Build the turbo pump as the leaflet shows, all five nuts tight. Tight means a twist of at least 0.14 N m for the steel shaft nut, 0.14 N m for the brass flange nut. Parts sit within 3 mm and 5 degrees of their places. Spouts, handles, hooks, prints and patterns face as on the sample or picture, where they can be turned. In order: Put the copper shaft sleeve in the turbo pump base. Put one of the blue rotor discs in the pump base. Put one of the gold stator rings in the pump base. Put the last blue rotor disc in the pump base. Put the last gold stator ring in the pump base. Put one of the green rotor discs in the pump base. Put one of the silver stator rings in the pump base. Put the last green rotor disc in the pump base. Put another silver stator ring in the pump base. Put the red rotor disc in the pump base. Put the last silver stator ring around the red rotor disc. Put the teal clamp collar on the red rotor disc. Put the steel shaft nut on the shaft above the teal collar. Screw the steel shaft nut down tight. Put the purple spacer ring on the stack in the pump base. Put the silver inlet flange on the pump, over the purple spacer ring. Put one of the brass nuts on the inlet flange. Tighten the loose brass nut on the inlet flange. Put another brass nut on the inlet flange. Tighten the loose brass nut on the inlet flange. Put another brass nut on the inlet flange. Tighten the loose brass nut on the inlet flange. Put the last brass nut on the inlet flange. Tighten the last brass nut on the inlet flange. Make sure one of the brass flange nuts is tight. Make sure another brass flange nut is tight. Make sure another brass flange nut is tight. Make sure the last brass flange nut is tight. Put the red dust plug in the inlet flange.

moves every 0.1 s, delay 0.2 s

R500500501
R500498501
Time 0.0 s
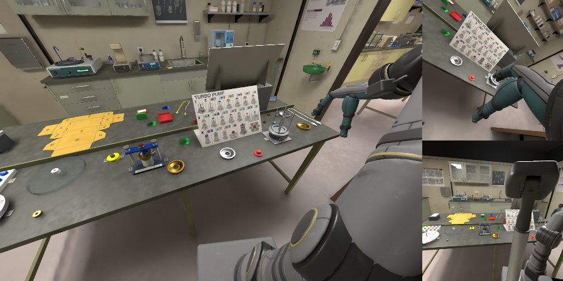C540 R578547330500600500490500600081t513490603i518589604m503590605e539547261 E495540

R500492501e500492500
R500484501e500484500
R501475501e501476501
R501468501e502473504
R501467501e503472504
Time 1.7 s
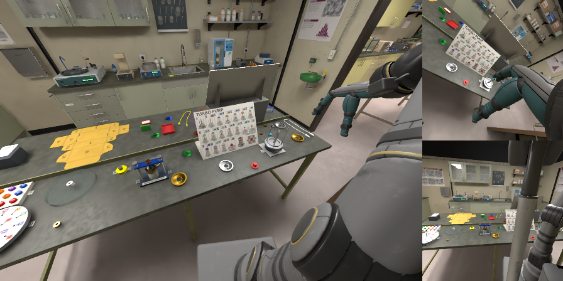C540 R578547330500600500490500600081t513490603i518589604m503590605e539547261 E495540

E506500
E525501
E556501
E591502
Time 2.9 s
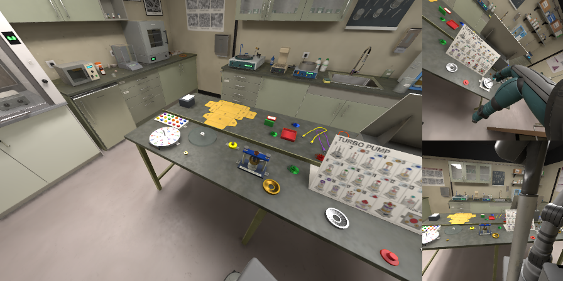C542 R627547225500600500576500564081t513490603i518589604m503590605e548547219 E550542

hold
hold
hold
hold
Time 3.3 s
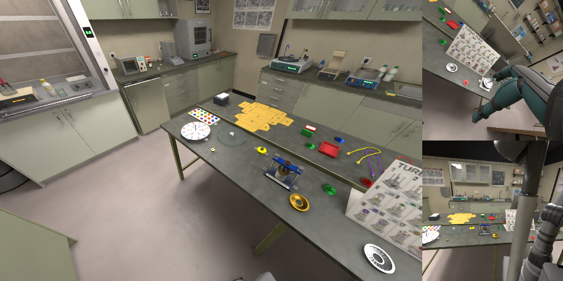C542 R624547203500600500587500549081t513490603i518589604m503590605e545546211 E560542

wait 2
E489501
E466505
E432509
E398514
E370517
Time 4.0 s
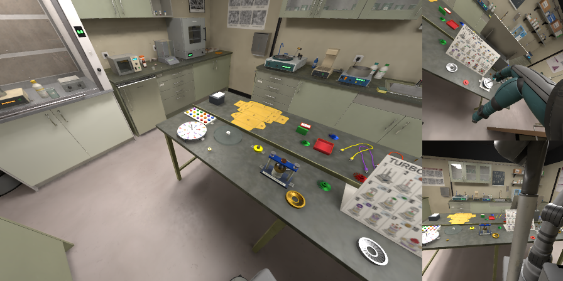C542 R625547210500600500584500555081t513490603i518589604m503590605e546546213 E557542

E355519
E352519
E364518
E389515
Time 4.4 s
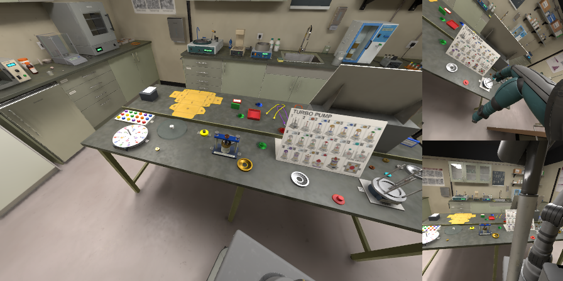C546 R620545274500600500547500588081t513490603i518589604m503590605e549545238 E528546

E425510
hold
hold
hold
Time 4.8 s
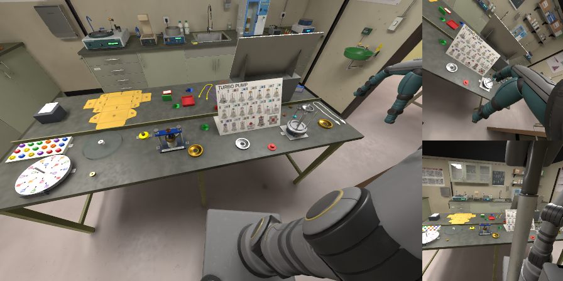C550 R591544322500600500504500600081t513490603i518589604m503590605e542544258 E502550

hold
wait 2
R499501502
R491506508500496500500t500506501i500494501m500494500
R480513515500493500500t500511501i500489501m500488500
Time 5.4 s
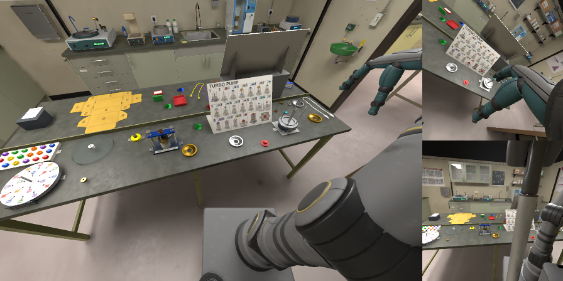C550 R588544325500600500500500600081t513490603i518589604m503590605e541544260 E500550

R467522524500488500500t500511501i500488501m500488500
R458529531500485500500t500512500i500489500m500488500
R452534535500482500500t500511500i500489500m500488500
R450535536500481500500t500512500i500490500m500488500
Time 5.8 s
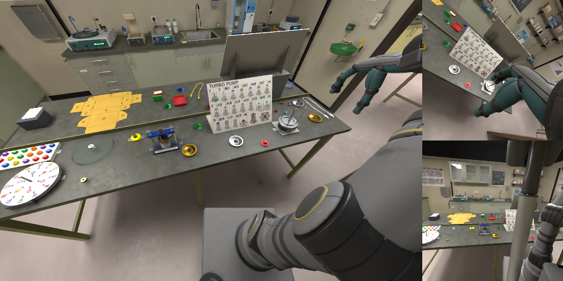C550 R582548329500600500494500600067t513499605i518578606m503579605e540544258 E500550

R449535536500481500500t500505500i500498500m500499500
R450535536500481501500t501517498i500490499m500495499
R450535537500481501500t500502500i500497500m500497500
R450535537500481501500t500508499i500493499m500494499
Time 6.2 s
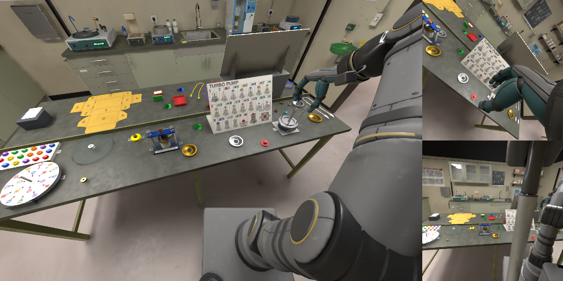C550 R566559340501600500473500596043t513511605i518567606m503567605e538545256 E500550

R449535537501482500500t500496500i500501500m500499500
R449535536501482500500t500497500
R450535536501482500500
R450535536500481501500
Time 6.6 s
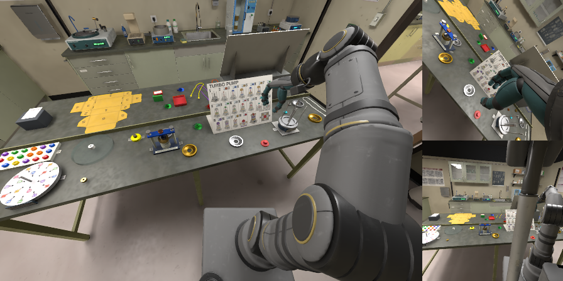C550 R549571352500600500453500588031t513518604i518562605m503563605e540544259 E500550

R450535536500481501500
R450534536500481501500
R449534536501481500500
R449534536501482500500
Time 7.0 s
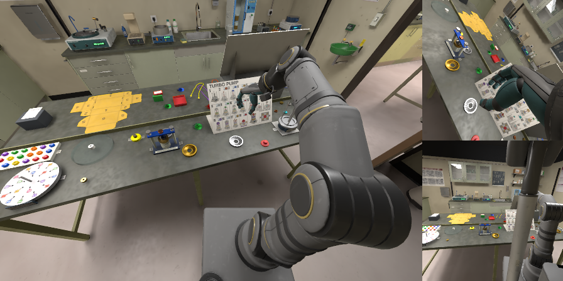C550 R533582364500600500435500576036t513515604i518564605m503564605e542544269 E500550

R448534534501482501500
R447532530500483501500
R443527515500486501500
R440523499501490500500
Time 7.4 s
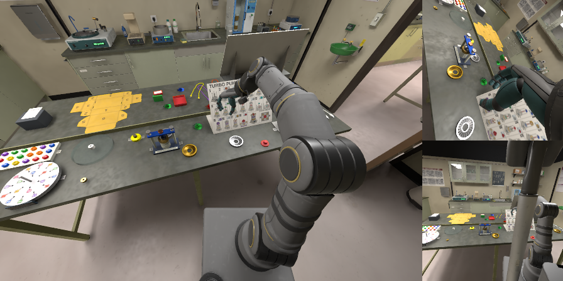C550 R516594375500600500421500561036t513515604i518564605m503564605e543547284 E500550

R441525485501494501500
R446530478501496501500
R457531480
R467526484500498500500
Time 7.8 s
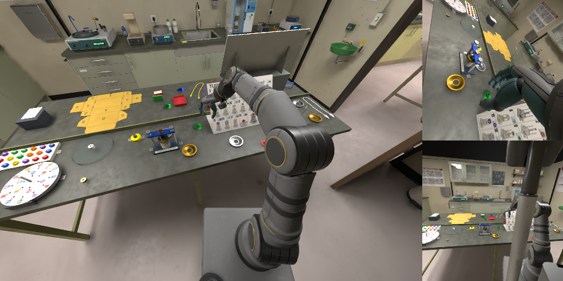C550 R496603377500600500413500549036t513515604i518564605m503564605e541550292 E500550

R480516490500499500500
hold
R498502499
hold
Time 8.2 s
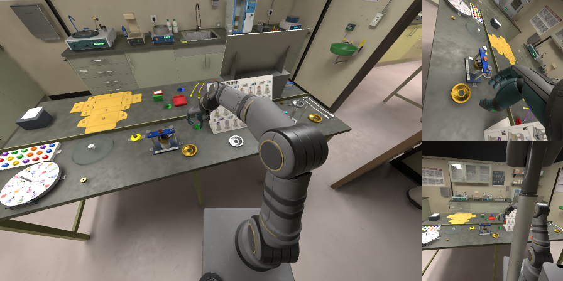C550 R483612372499600500412499547036t513515604i518564605m503564605e538550291 E500550

hold
hold
hold
R502499501
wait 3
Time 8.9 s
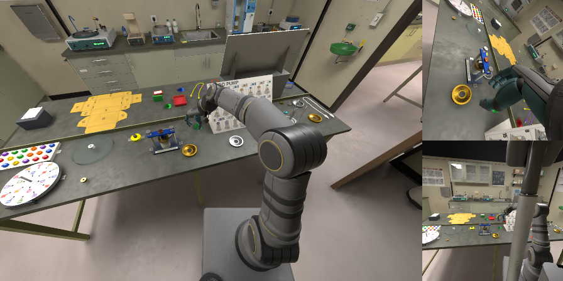C550 R483612371499600500412499547036t513515604i518564605m503564605e538550291 E500550

hold
B500499500
B502496501
B504490502
B506484503
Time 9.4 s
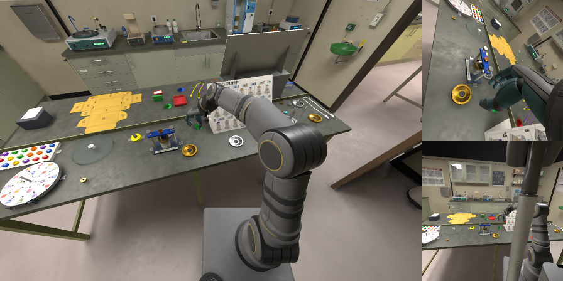C550 R483612372499600500412499547036t513515604i518564605m503564605e538550291 E500550

B507479504
B509474505
B511469506
B513464507
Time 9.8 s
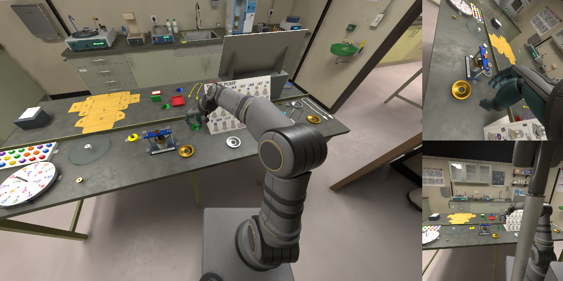C550 R483612372499600500412499547036t513515604i518564605m503564605e537550291 E500550

B515459508
B517454509
B518450509
B519446510
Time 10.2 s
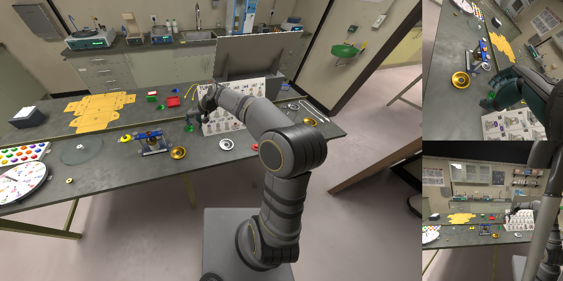C550 R483612372499600500412499547036t513515604i518564605m503564605e536550290 E500550

B521443511
B523439512
B524436512
B524433513
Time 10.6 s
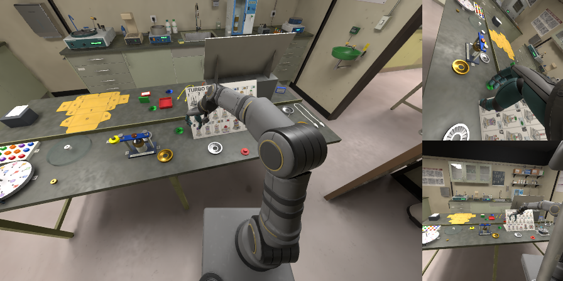C550 R483612372499600501412499547036t513515604i518564605m503564605e535550290 E500550

B525431513
B526429514
B527427514
B527426515
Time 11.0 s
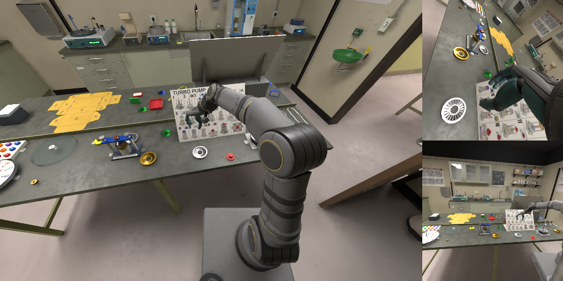C550 R483612372499600500412499547036t513515604i518564605m503564605e535550290 E500550

B528425514
B528424514
B528424514
B528425515
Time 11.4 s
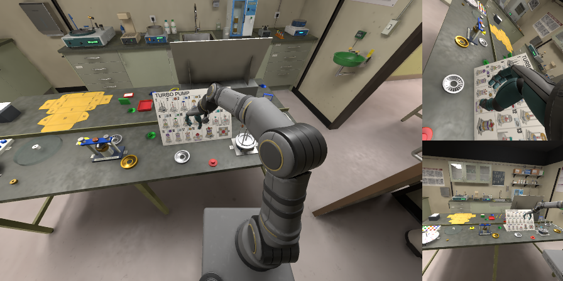C550 R483612372499600500412499547036t513515604i518564605m503564605e534550290 E500550

B528426515
B527426514
B526428514
B526430514
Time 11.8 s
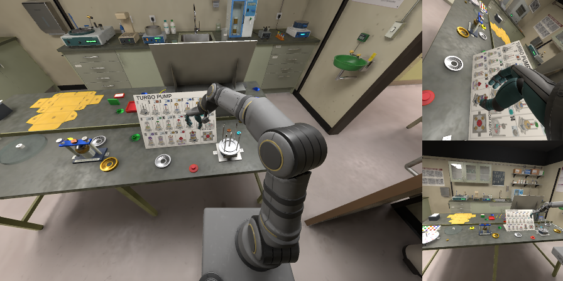C550 R483612372499600500412499547036t513515604i518564605m503564605e534550290 E500550

B525432513
B524434512
B523437512
B522441512
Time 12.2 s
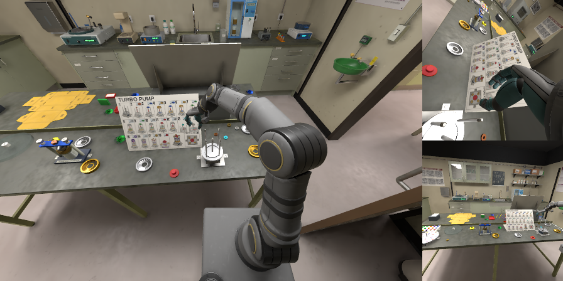C550 R483612372499600500412499547036t513515604i518564605m503564605e535550290 E500550

B520445511
B519448510
B517452509
B516457508
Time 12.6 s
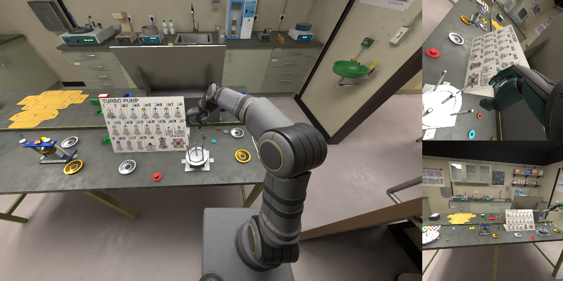C550 R483612372499600500412499547036t513515604i518564605m503564605e535550290 E500550

B514462507
B512466506
B510471506
B508477505
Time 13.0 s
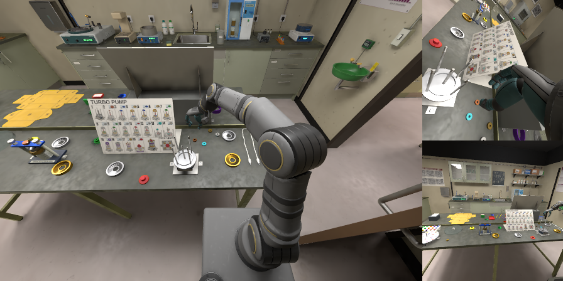C550 R483612372499600500412499547036t513515604i518564605m503564605e536550290 E500550

B507482504
B505487502
B503493501
hold
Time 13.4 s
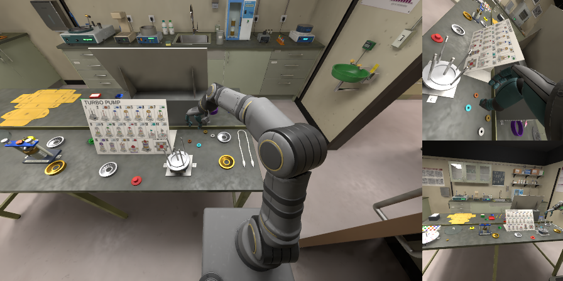C550 R483612372499600500412499547036t513515604i518564605m503564605e537550291 E500550

hold
hold
hold
R497509506
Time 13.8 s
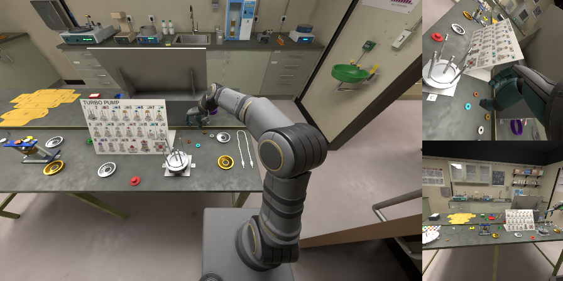C550 R483612372499600500412499547036t513515604i518564605m503564605e538550291 E500550

R492520513500501500500
R485534522500502500500
R481543528500503500500
R478549531500503500500
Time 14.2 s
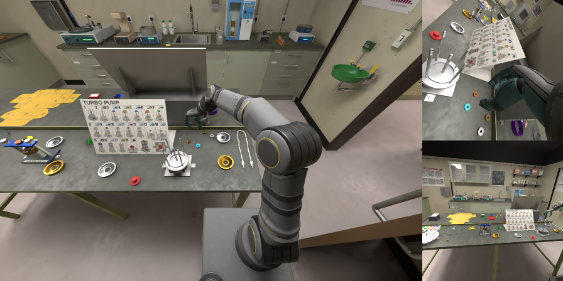C550 R481616374499600500412499548036t513515604i518564605m503564605e537551293 E500550

R477552532500504500500
R476553533
R477552532501504501500
R480548528
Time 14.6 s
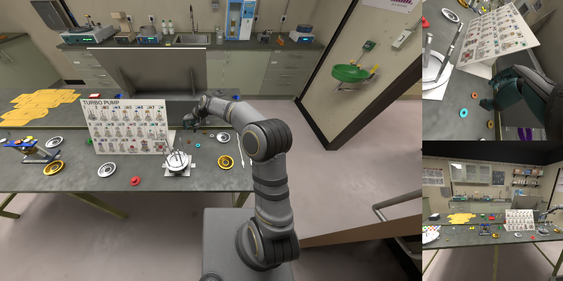C550 R474632384499600500414500551036t513515604i518564605m503564605e533560305 E500550

R484544522501503501500
R490537514
R495531508
R499520503
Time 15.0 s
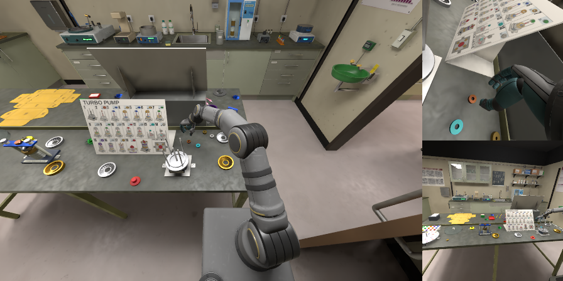C550 R467648393499600500415499553037t513515604i518564605m503564605e527573316 E500550

hold
hold
hold
hold
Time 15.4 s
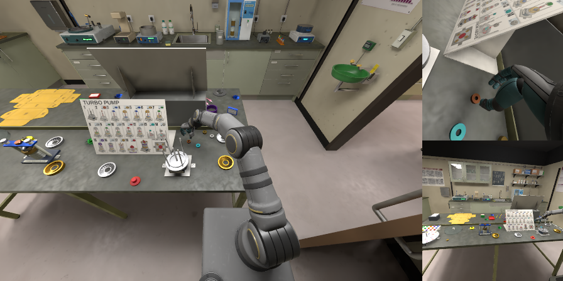C550 R466655394499600500416499554037t513515604i518564605m503564605e526578319 E500550

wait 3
R501509501
R502519501
R502528501
R502530500
R502524500
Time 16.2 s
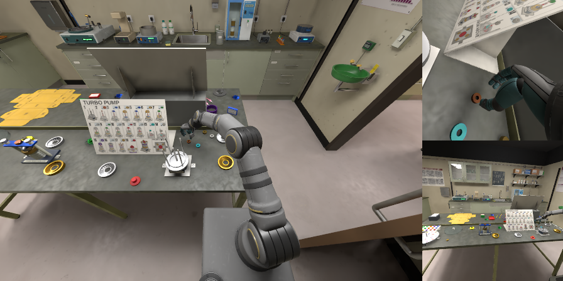C550 R466657394499600501416499554037t513515604i518564605m503564605e526579320 E500550

R501516500
R501510500
R501507500
R501505500500500499500
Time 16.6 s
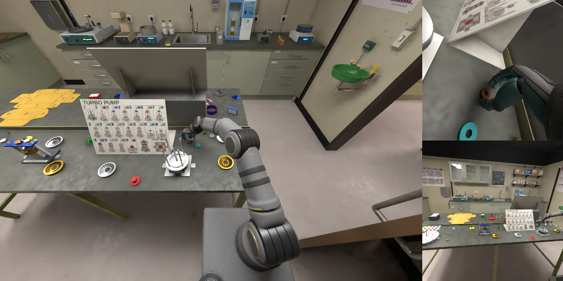C550 R467666394499600500416499554037t513515604i518564605m503564605e526584322 E500550

hold
hold
hold
R501501499
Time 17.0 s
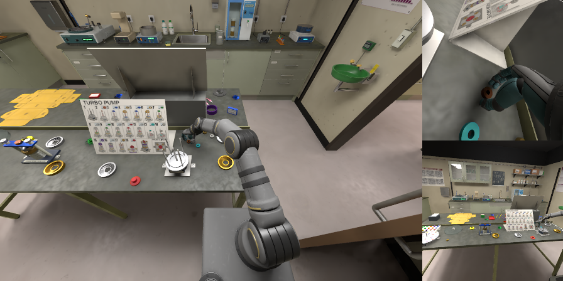C550 R467667394499600501416499554037t513515604i518564605m503564605e526585322 E500550

Ri500501500
hold
Rt499499500
Rt499499501
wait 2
Rt500505500i500495500m500495500
Ri500490500m500490500
Rt500506499i500495500m500496500
Rt500506499i500495500m500495500
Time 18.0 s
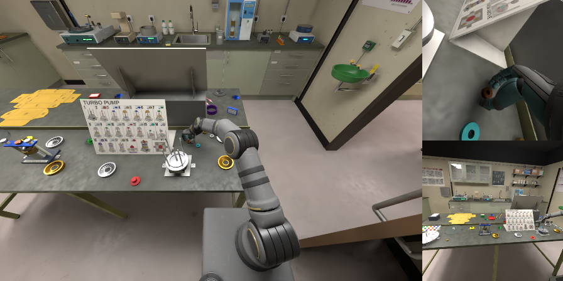C550 R467667394500600501416499554035t513515605i518563605m503564605e525584322 E500550

Rt500505500i500497500m500497500
Rt500504500
Rt500504500
Rt500504499i500497499m500499500
